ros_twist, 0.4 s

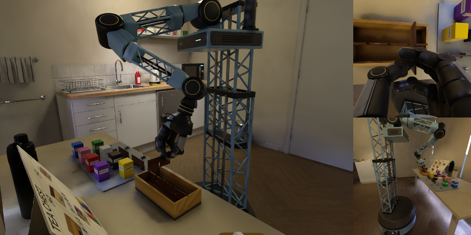R 410 345 132, 42 -3 -91, 28 -95 16, 0, tips 0 -7 173, 30 -15 154, 0 15 177, -30 -23 134. Base. Camera 648 1061 481, -35 -90 -25, -93 37 -2

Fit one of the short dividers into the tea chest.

twist: {linear: {x: -0.004, y: 0.010, z: -0.025}, angular: {x: -0.01, y: 0.00, z: -0.02}}
gripper: {position: 0.000}
thumb: {thumb_x: 0.000, thumb_y: 0.000, thumb_z: 0.000}
index: {index_x: 0.000, index_y: 0.000, index_z: 0.000}
middle: {middle_x: 0.000, middle_y: 0.000, middle_z: 0.000}
ring: {ring_x: 0.000, ring_y: 0.000, ring_z: 0.000}
cmd_vel: {linear: {x: 0.000, y: 0.000}, angular: {z: 0.000}}
